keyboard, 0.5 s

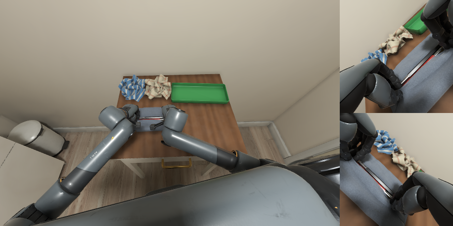R -15 609 359, 0 100 3, -19 -3 98, 0, tips 16 44 124, 24 51 125, 6 49 125, -13 47 121. L -177 612 366, 0 100 3, -14 3 -99, 1, tips 18 -40 122, 24 -57 124, 6 -58 124, -13 -53 121. Base. Head -13 56. Camera 1438, 0 83 55, 100 0 0

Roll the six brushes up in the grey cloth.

R> r3 s1 L> r4 x1 thumb 0 -2 1 index 0 1 0 middle 0 2 0 ring 0 1 0
